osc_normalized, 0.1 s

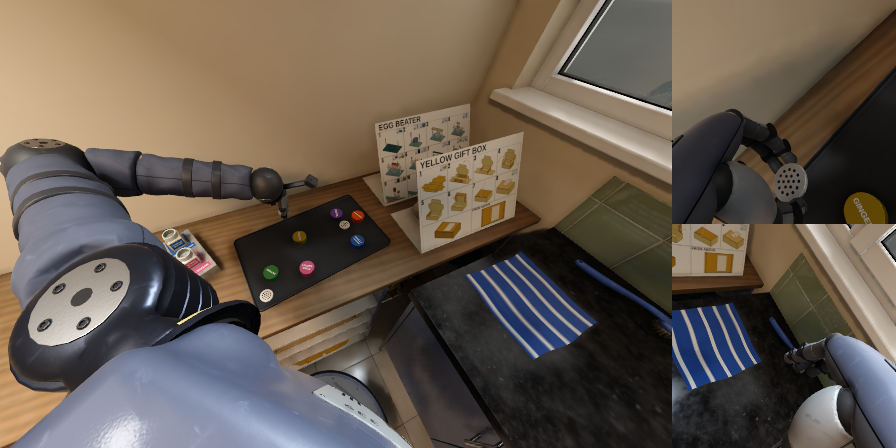R 378 -382 369, 0 0 -100, 100 0 0, 96, tips 15 -12 123, 21 106 124, 4 106 125, -13 107 122, -28 104 102. L 424 442 123, 0 1 -100, -67 -74 -1, 30, tips 15 -23 124, 24 -68 125, 7 -68 125, -10 -42 56, -22 -41 51. Base. Head 34 50. Camera 114 41 635, 53 35 -77, 55 -83 0

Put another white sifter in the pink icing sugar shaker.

[0.000, 0.000, 0.000, 0.000, 0.000, 0.000, -1.00, 0.000, 0.000, 0.000, 0.000, 0.000, 0.000, 0.000, 0.000, 0.000, 0.000, 0.000, 0.000, 0.000, 0.000, 0.000, -0.004, -0.002, -0.001, 0.003, 0.001, 0.014, 0.68, 0.000, 0.000, 0.000, 0.000, 0.000, 0.000, 0.000, 0.000, 0.000, 0.000, 0.000, 0.000, 0.000, 0.000, 0.000, 0.000, 0.000, 0.079, 0.000, 0.000]
